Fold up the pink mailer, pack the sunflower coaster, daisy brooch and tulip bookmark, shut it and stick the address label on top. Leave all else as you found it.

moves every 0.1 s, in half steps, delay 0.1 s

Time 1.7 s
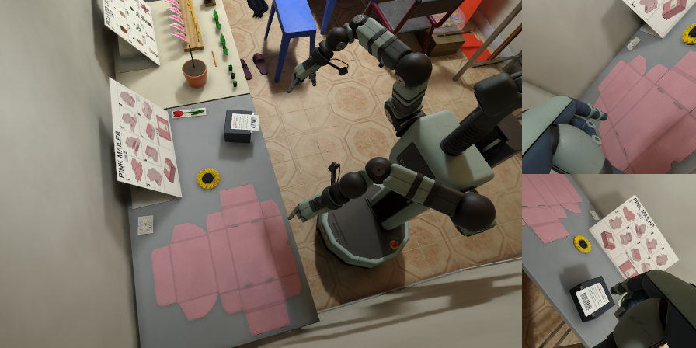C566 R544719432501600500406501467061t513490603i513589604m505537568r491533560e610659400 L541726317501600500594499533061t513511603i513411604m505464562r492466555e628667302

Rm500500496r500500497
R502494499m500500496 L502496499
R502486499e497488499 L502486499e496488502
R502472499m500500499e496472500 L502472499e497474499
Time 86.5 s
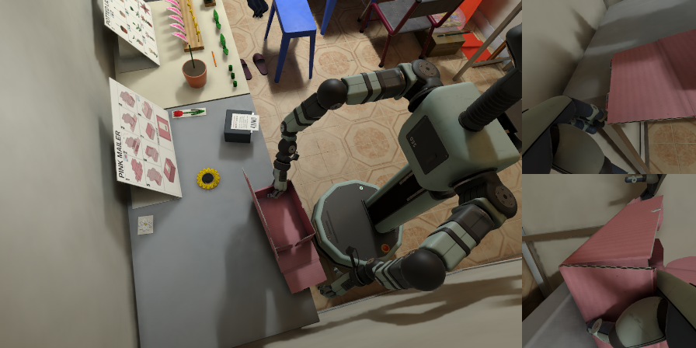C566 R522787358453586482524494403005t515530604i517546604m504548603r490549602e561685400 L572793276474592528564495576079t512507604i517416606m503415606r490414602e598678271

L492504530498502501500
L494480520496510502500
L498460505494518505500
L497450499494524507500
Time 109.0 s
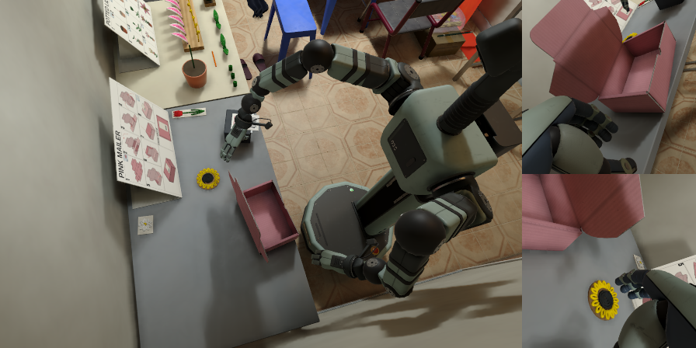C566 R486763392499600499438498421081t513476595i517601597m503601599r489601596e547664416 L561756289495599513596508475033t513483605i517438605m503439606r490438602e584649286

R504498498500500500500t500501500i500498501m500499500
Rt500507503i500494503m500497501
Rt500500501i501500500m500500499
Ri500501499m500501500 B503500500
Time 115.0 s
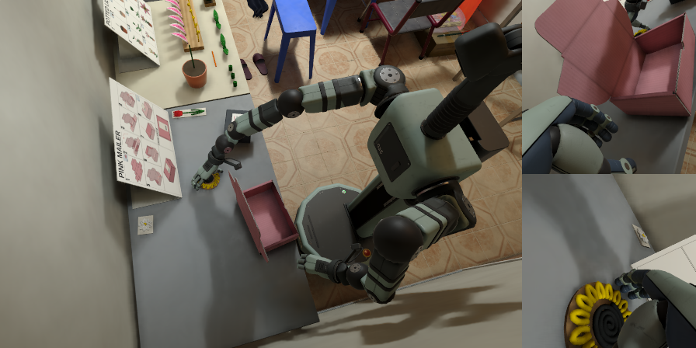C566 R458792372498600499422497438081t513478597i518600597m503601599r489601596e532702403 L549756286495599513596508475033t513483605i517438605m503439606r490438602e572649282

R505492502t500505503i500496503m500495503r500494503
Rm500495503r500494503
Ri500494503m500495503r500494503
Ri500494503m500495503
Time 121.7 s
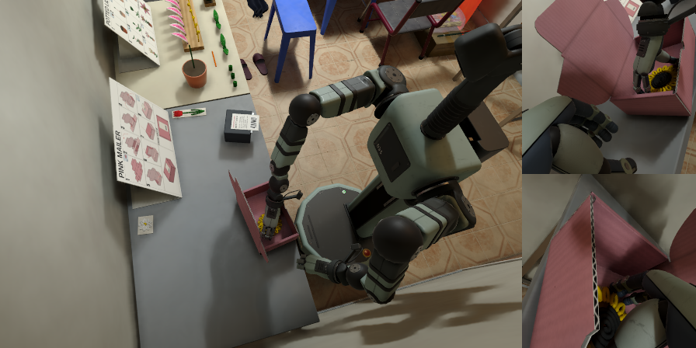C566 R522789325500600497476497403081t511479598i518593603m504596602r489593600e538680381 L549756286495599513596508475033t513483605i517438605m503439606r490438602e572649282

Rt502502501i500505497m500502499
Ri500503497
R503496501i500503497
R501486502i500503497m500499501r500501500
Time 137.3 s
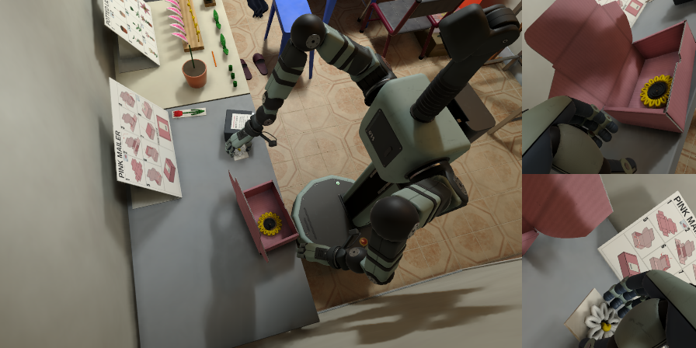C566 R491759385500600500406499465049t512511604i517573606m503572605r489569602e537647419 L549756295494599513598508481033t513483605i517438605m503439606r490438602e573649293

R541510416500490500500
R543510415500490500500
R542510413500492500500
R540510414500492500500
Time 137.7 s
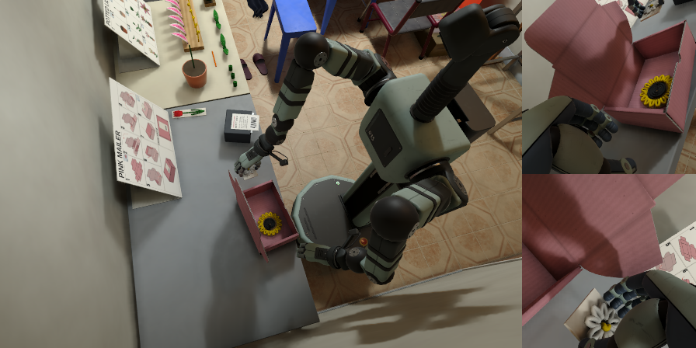C566 R500761367500600500409500459049t512511604i517573606m503572605r489569602e539648404 L549756295494599513598508481033t513483605i517438605m503439606r490438602e573649293

R541510416500492500500
R540510418498492501500
R534508430498492501500e505524463
R526506447500494500500e494524483
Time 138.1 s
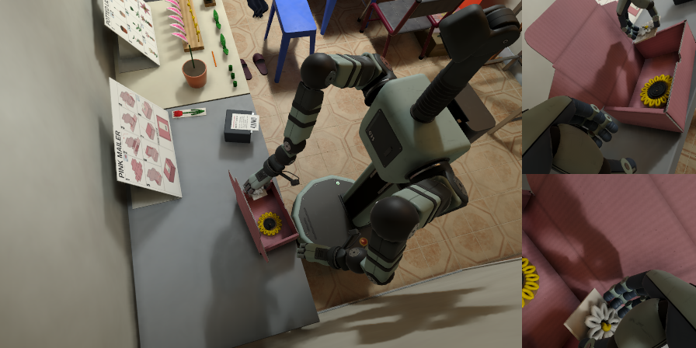C566 R509763348500600499412499453049t512511604i517573606m503572605r489569602e543652391 L549756295494599513598508481033t513483605i517438605m503439606r490438602e573649293

R515502474e493516494
R506500493e496508500
hold
hold
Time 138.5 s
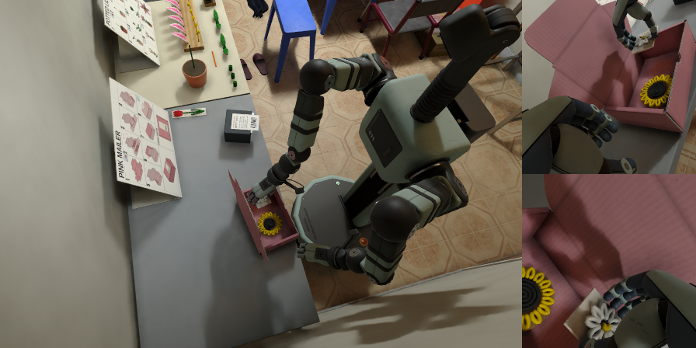C566 R511764343500600500412500452049t512511604i517573606m503572605r489569602e542655388 L549756295494599513598508481033t513483605i517438605m503439606r490438602e573649293

R501542502e477544497
R501584502e461582496
R502592504500498500500e467588491
R499572503
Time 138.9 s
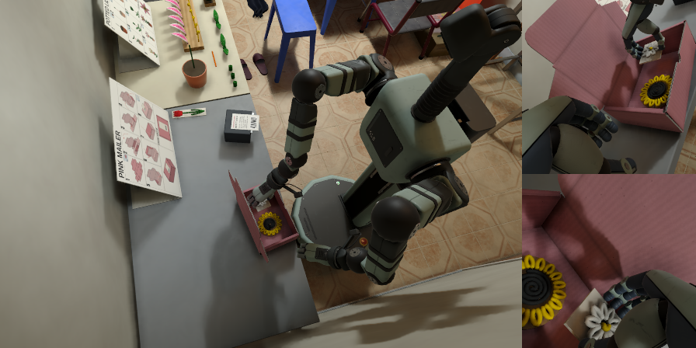C566 R511776343500600500412500452049t512511604i517573606m503572605r489569602e538663388 L549756295494599513598508481033t513483605i517438605m503439606r490438602e573649293

R503554501
R505540502e487546501
R503528503e485538511
R499518503e488528512
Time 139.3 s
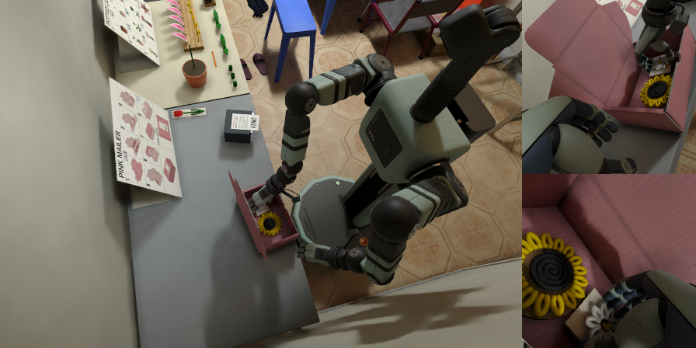C566 R511786343500600500413500451049t512511604i517573606m503572605r489569602e535675386 L549756295494599513598508481033t513483605i517438605m503439606r490438602e573649293

R499508503e494512507
Re498506501
hold
hold
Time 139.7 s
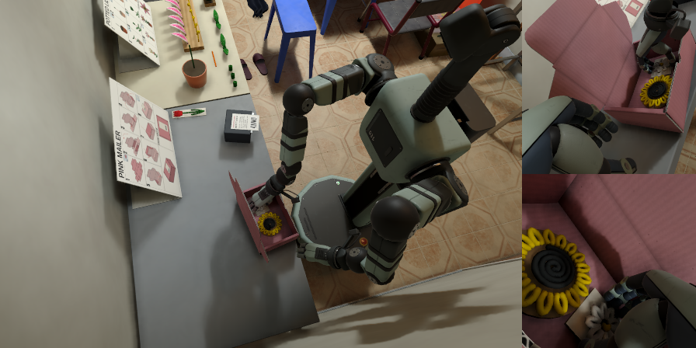C566 R511788343500600499413499451049t512511604i517573606m503572605r489569602e533678388 L549756295494599513598508481033t513483605i517438605m503439606r490438602e573649293

Rt500503500m500498500
Rt501500500i500499500m500500501
Rt500499500i500501500m500501500r500501500
hold
Rt500499500i500502500m500501499r500502500
Rt500499500i500502500m500502500r500502500
Rt500494500i500506500m500505500r500506500
Rt500488500i500508500m500506500r500509500
Rt500488500
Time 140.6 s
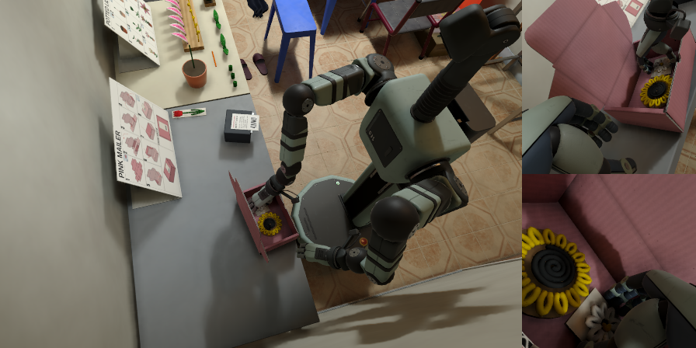C566 R511788343500600500413500451057t512506604i517577606m503575605r489573602e533678388 L549756295494599513598508481033t513483605i517438605m503439606r490438602e573649293

Rt500489499i500503499m500504500
Rt500494500
Rt500501501m501503501
R501494502t500504501i500499500m500502501
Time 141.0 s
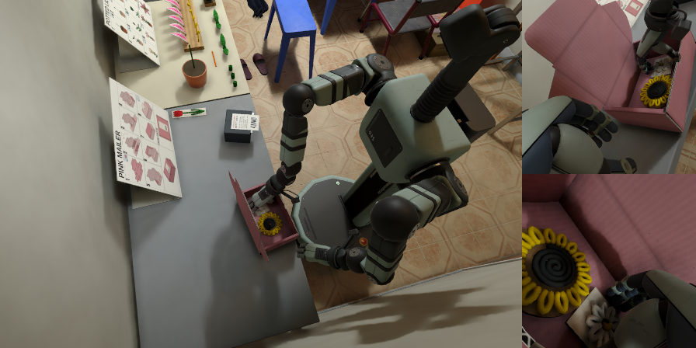C566 R511788343500600500413499451073t512494604i517582605m503578605r489579602e533678388 L549756295494599513598508481033t513483605i517438605m503439606r490438602e573649293

R501482502t500507501i500497500m500500501
R501462502t501517501i500491501m500495500
R503442503t501529499i500484501m500490499
R503430503t500498499i501500500m500500499
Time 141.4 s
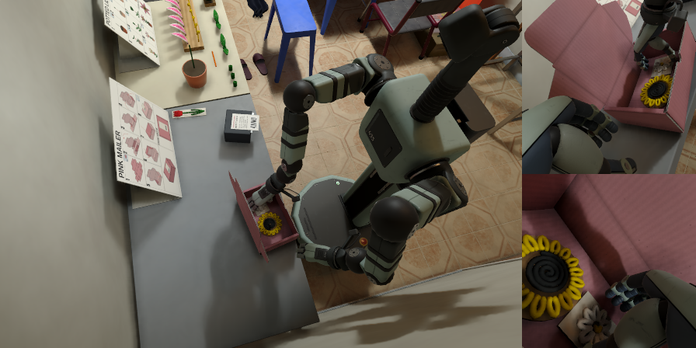C566 R511783343500600500413500451059t513506606i517576606m503577606r489579602e534674389 L549756295494599513598508481033t513483605i517438605m503439606r490438602e573649293

R503426501i500505499m500504500
R501432502
R501444502
R502464504
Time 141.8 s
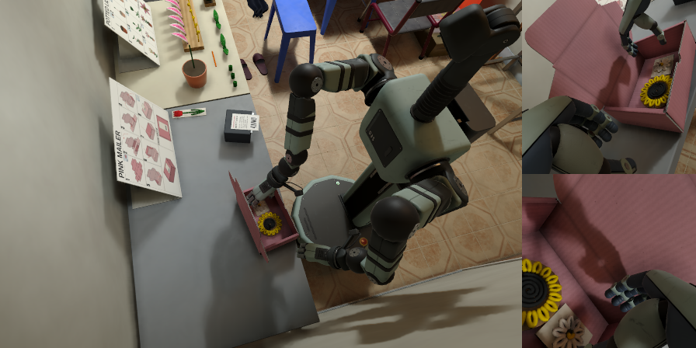C566 R511768343500600499413499451064t512502604i517578605m503578605r489579602e536662392 L549756295494599513598508481033t513483605i517438605m503439606r490438602e573649293

R501484502
R501496502t500499500
hold
hold
Ri500501500
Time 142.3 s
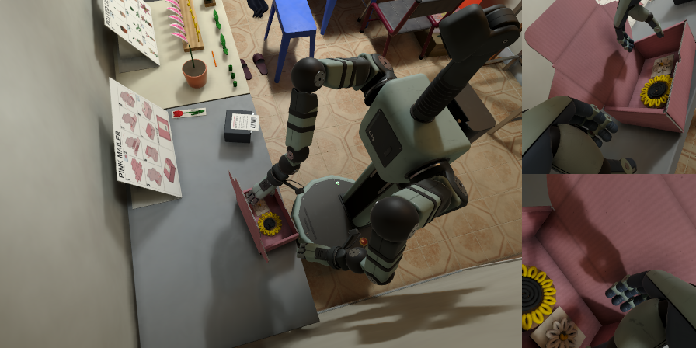C566 R511765343500600500413500451067t512500604i517579605m503579605r489579602e537658393 L549756295494599513598508481033t513483605i517438605m503439606r490438602e573649293

Rt500497500i499504500m500489498r500494500
Rt500494500i497507500m501470486r501473492
Rt500491499i496508499m501462469r502457473
Rt500493499i496506499m501469464r502463459
Rm501486473r502481463
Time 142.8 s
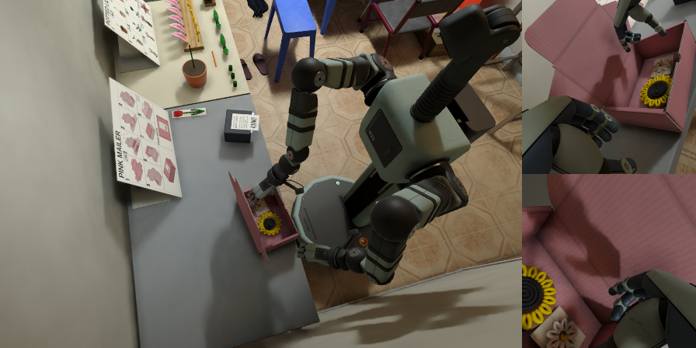C566 R511765343500600500413500451062t512494604i515586605m504551592r490553594e537658393 L549756295494599513598508481033t513483605i517438605m503439606r490438602e573649293

Rr501495478
Rm501498494
Rm500500496r500500496
R497498523500496500500t500507501i500497501m500500497r500500498
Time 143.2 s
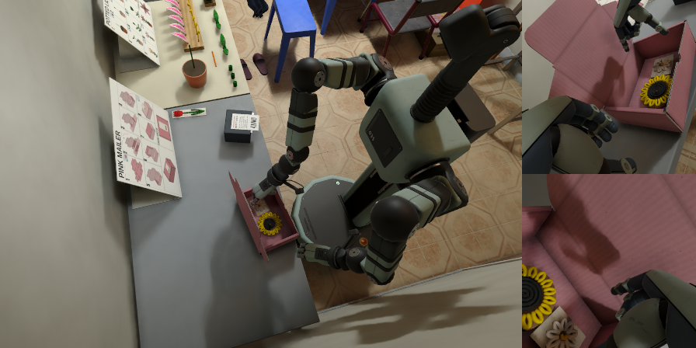C566 R511765343500600500413500451061t512490603i512589604m505537565r492534557e537658393 L549756295494599513598508481033t513483605i517438605m503439606r490438602e573649293

R487498563500486500500t500510498i500494502
R478496593500478500500t500513493i500491499e471488596
R476496603500474500500t500512488i500489494
R478496602500474500500t500509489i500489489
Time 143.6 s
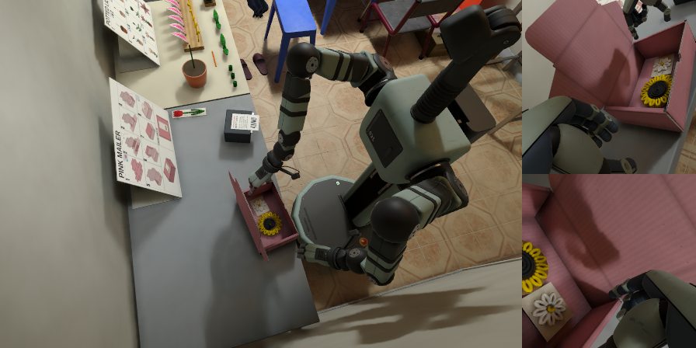C566 R508765356500600500419500441044t512502600i512580605m505537563r492534555e534656404 L549756295494599513598508481033t513483605i517438605m503439606r490438602e573649293

R479496599500474500500t500504494i500492487
R480496597500474500500t500502497i500498494
R477496596500474500500t500501499i500500499
R478498598500474500500t501507499i501495501m500500499r500500499
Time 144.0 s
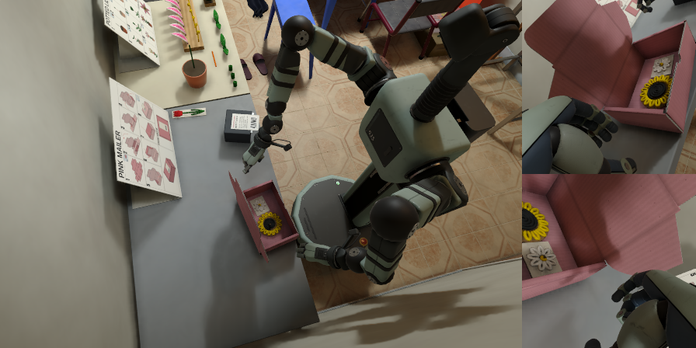C566 R502764377499600500431499427033t512509592i513571593m505537563r492534555e532655427 L549756295494599513598508481033t513483605i517438605m503439606r490438602e573649293

R476496598500474500500t500500499i500498498m500500499r500500501
R479496599500476500500t500503500i500496499r500501500
R478496598500476500500t500508499i501491496m500500498r500500498e518514569
R478498598500474500500t500498500i500501499m500500501r500501500
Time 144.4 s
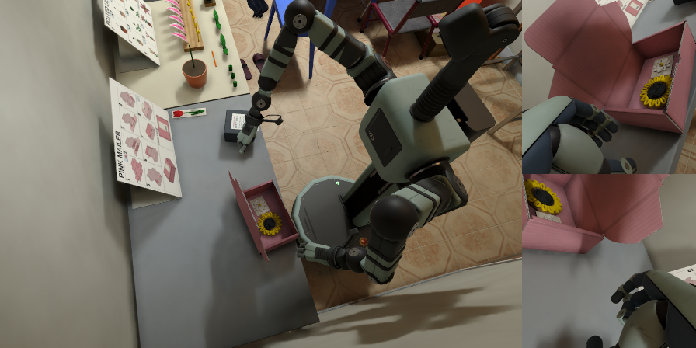C566 R497764398499600499446499416028t513511591i513568593m505537562r492534555e535656445 L549756295494599513598508481033t513483605i517438605m503439606r490438602e573649293

R478496598502474499500r500500501
R478496598502476499500
R477496596500476500500
R479496595500474500500i500501500
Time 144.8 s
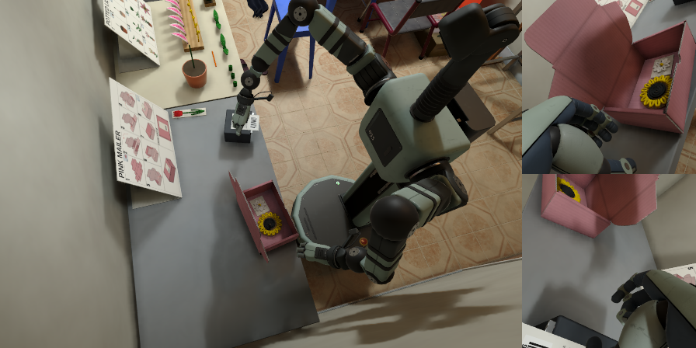C566 R491763419500600500463499407031t513510591i513569591m505537563r492534556e538659456 L549756295494599513598508481033t513483605i517438605m503439606r490438602e573649293

R480496597502474499500
R480496597502476499500
R479498595500476500500
R479496586500478500500
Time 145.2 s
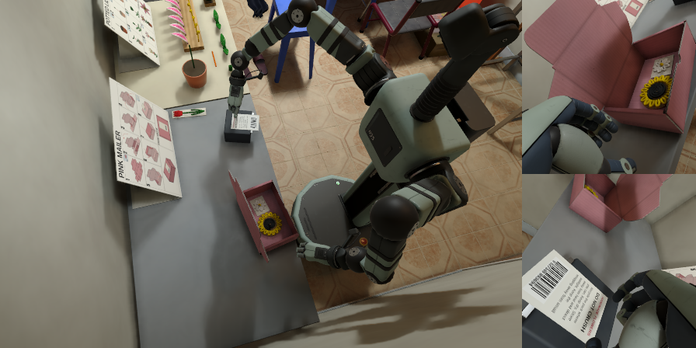C566 R486763440500600500480500402031t513509591i513569591m505537563r492534556e539665463 L549756295494599513598508481033t513483605i517438605m503439606r490438602e573649293

R484496573502482499500
R491496548502488499500
R497496519500494500500
hold
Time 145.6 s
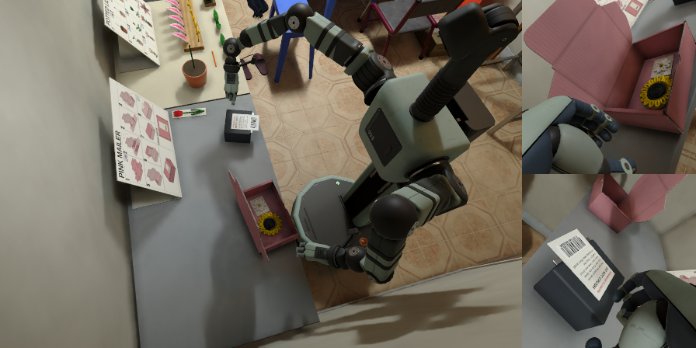C566 R482763454500600500492500400031t513509591i513569591m505537563r492534556e539675467 L549756295494599513598508481033t513483605i517438605m503439606r490438602e573649293

hold
hold
R504498498
B500499501
B503493505
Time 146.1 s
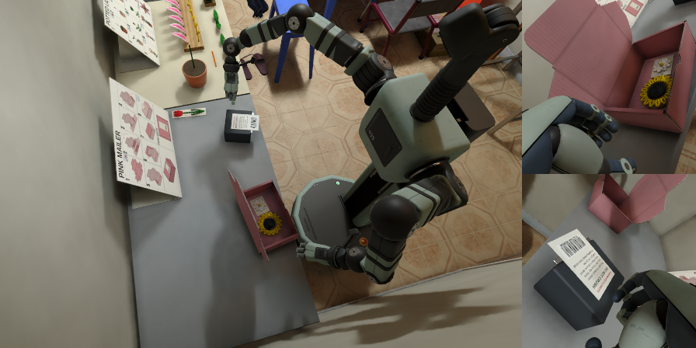C566 R482762454500600500493500400031t513509591i513569591m505537563r492534556e539676467 L549756295494599513598508481033t513483605i517438605m503439606r490438602e573649293

B508482512
B514470521
B520459528
B524451534
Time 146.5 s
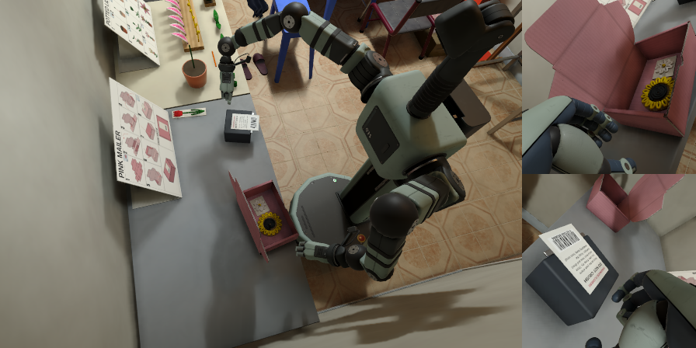C566 R478761453500600500495500400031t513509591i513569591m505537563r492534556e531676470 L549756296493599513598509483033t513483605i517438605m503439606r490438602e571649297

B526447537
B527446538
B526448537
B523453534
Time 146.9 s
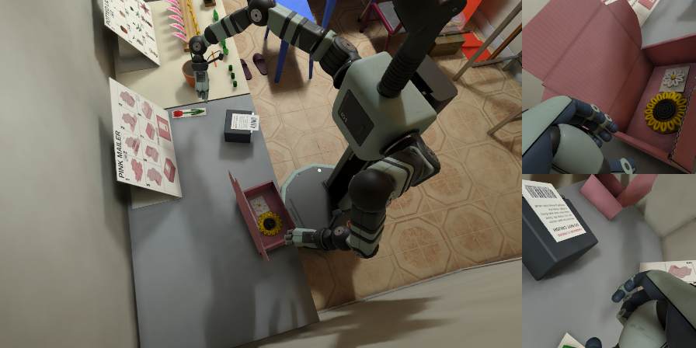C566 R450763455500600499507499400031t513509591i513569591m505537563r492534556e505676476 L539756308493599512600508494033t513483605i517438605m503439606r490438602e562649309

B519461528
B514472520
B508484511
R509494496
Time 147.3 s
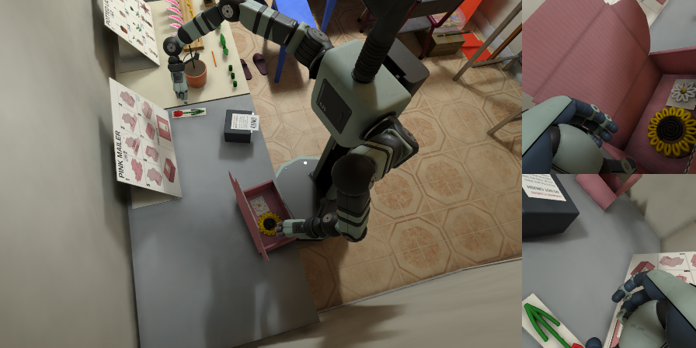C566 R432763454501600500514499401031t513509591i513569591m505537563r492534556e484675479 L532756314492599511600508502033t513483605i517438605m503439606r490438602e556649316

hold
hold
hold
hold
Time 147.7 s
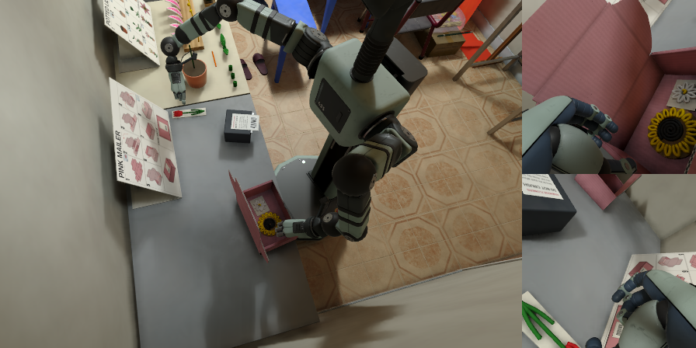C566 R430762453500600500516500401031t513509591i513569591m505537563r492534556e482675479 L532756314491599511600509504033t513483605i517438605m503439606r490438602e555649317

hold
hold
hold
hold
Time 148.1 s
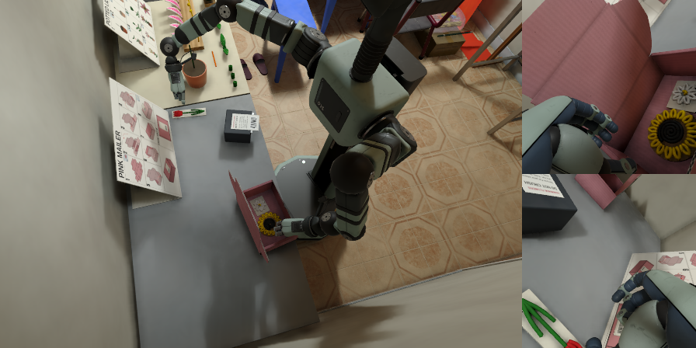C566 R430763453501600500516500401031t513509591i513569591m505537563r492534556e482676479 L531756314492599511600508504033t513483605i517438605m503439606r490438602e555649317

hold
R504534500
R504570500500502500500
R504586500
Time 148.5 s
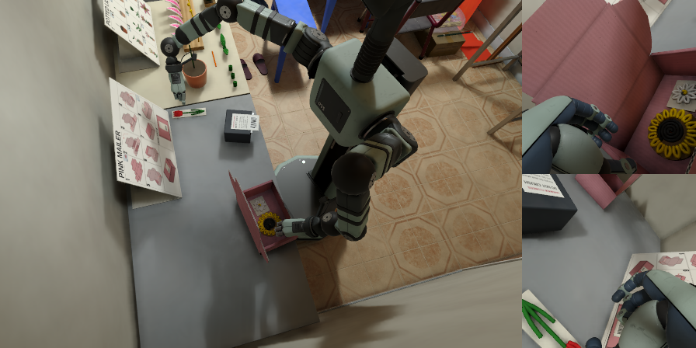C566 R430765453500600500516500401031t513509591i513569591m505537563r492534556e481678479 L532756314491599511600508504033t513483605i517438605m503439606r490438602e555649317

R504580500
R504568500
R504554500501502502500
R504546498
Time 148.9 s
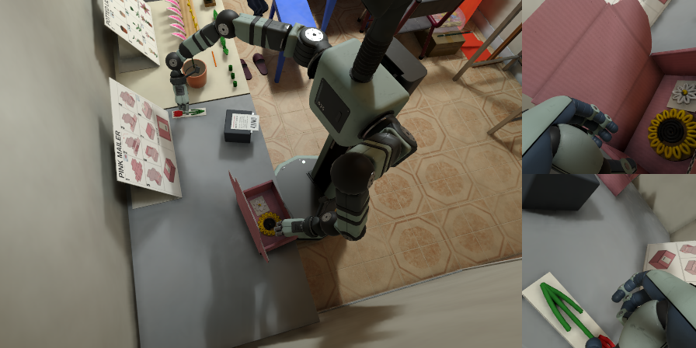C566 R430781453501600500515500401031t513509591i513569591m505537563r492534556e480693478 L531756314491599511600508504033t513483605i517438605m503439606r490438602e555649317

R504542498
R504532498
R504520498
R504508498
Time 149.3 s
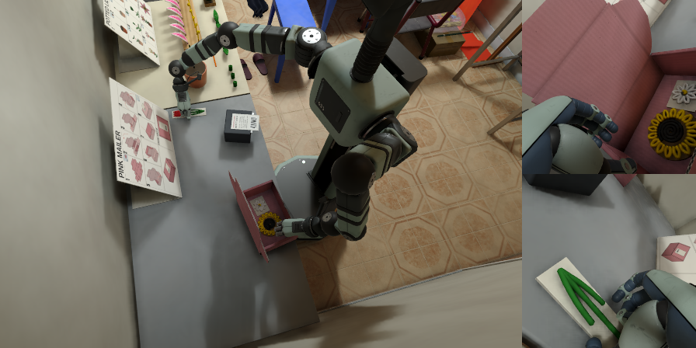C566 R431791453501600500514500401031t513509591i513569591m505537563r492534556e481703476 L532756314491599511600508504033t513483605i517438605m503439606r490438602e555649317

hold
hold
Ri500501500
Rt500501500i500498500
R504502500t500504499i500495500
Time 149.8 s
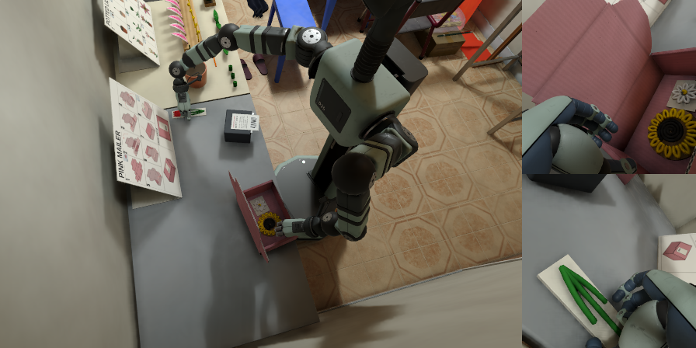C566 R430792453500600500514500401031t513509591i513569591m505537563r492534556e481704476 L532756314491599511600508504033t513483605i517438605m503439606r490438602e555649317

R504498500
Rt500504500i500495501
R504496500t501504500i501495500
Ri501495500
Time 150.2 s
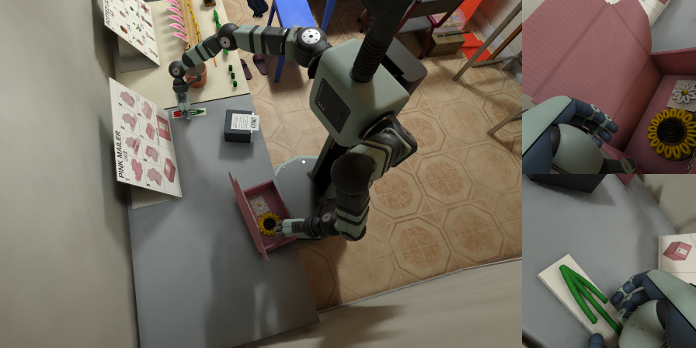C566 R430793453500600500514500401025t513513590i513564591m505537563r492534556e481703476 L531756314491599511600508504033t513483605i517438605m503439606r490438602e555649317

Rt501503500i501495500
Rt499500500i500499500m500500499r500500499
Rt499502500i500497499m500500497r500500497
hold
R504490498t501504499i501495499m500500497
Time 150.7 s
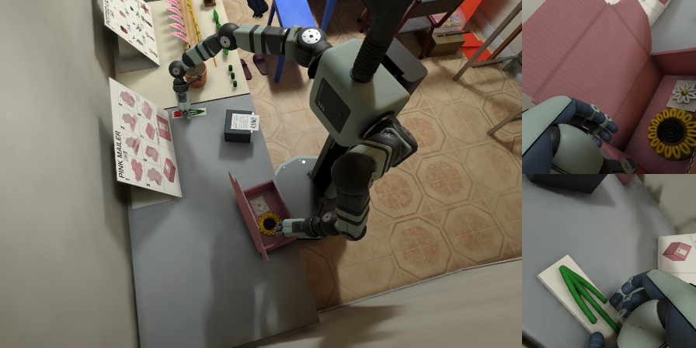C566 R431792453500600500514500401023t513514591i514562591m505537561r492534554e481703476 L532756314491599511600508504033t513483605i517438605m503439606r490438602e555649317

R504482498m500500497r500500498
R502476499t501504499r500500498
R505472496m500500497r500500498
R510454478500504500500r500500498
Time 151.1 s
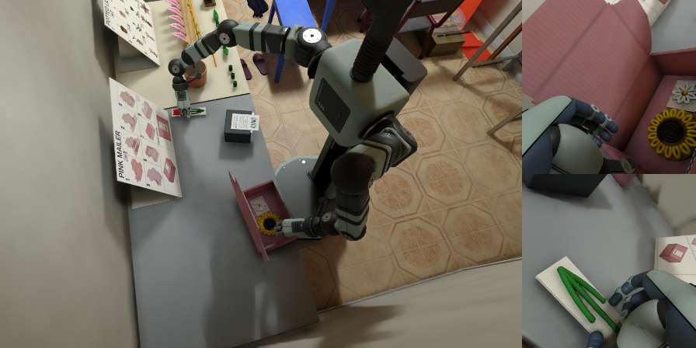C566 R430789453500600500514500401022t514515591i514562592m505537558r492534552e480700477 L531756314491599511600508504033t513483605i517438605m503439606r490438602e555649317

R517438460500510500500
R527444438500518500500m500500498r500500498
R535460421500524500500
R536470414500524500500
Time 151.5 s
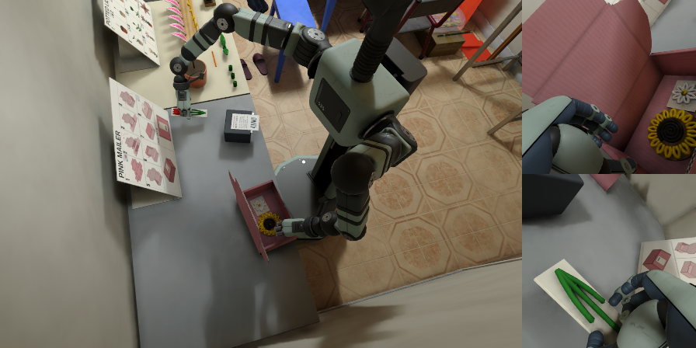C566 R434779443500600500504500400022t514515591i514562592m505537555r492534550e479683475 L532756314491599511600508504033t513483605i517438605m503439606r490438602e555649317

R535472412500524500500t499504499r500501499e503446477
R537474411500524500500
R537474411500524500500
R535474412500524500500
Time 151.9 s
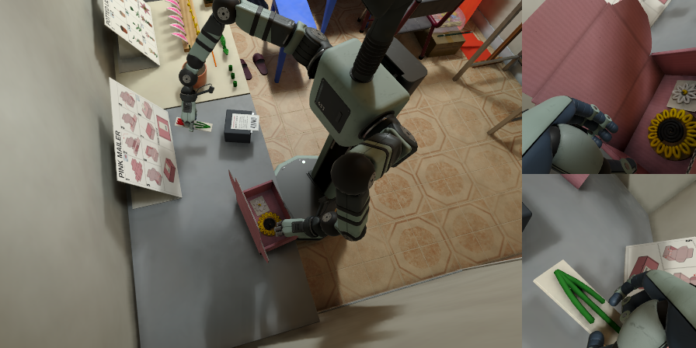C566 R442773424500600500486500401022t513515591i514562592m505537554r492535548e480670470 L531756314491599511600508504033t513483605i517438605m503439606r490438602e555649317

R534474410500526500500
R537474411500526500500
R536474414498524501500
R531478427498520501500
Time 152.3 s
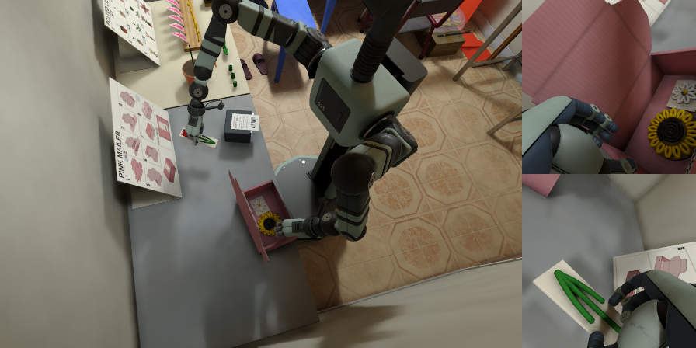C566 R449768405500600500468500405022t513515591i514562592m505537554r492535548e481662461 L532756314491599511600508504033t513483605i517438605m503439606r490438602e555649317

R523482444500516500500
R513490470
R507496490
hold
